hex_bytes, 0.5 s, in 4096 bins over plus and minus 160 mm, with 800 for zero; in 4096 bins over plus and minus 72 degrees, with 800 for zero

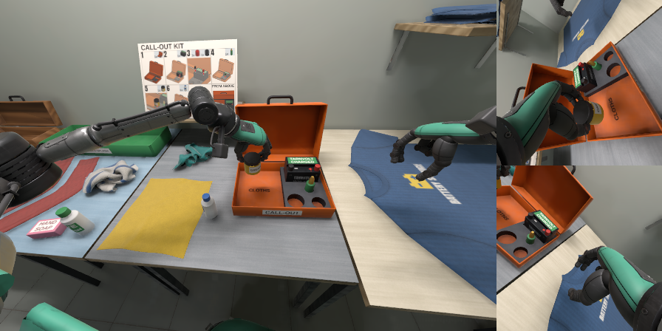R 370 277 291, 0 100 0, -15 0 99, 47, tips 15 16 124, 24 77 125, 7 78 125, -10 41 66, -21 39 59. L -1 316 391, -5 96 29, -98 1 -21, 44, tips 15 -16 124, 24 -76 125, 6 -73 125, -10 -43 56, -22 -42 51. Base. Head 16 33. Camera 1276, -3 66 75, 100 4 0

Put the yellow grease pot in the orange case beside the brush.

800800800800800800840800800800800800800800800800800800800800800800BF73AC8B08177D37F7B2F800800800800800800800800800800800800800800800800800800800800
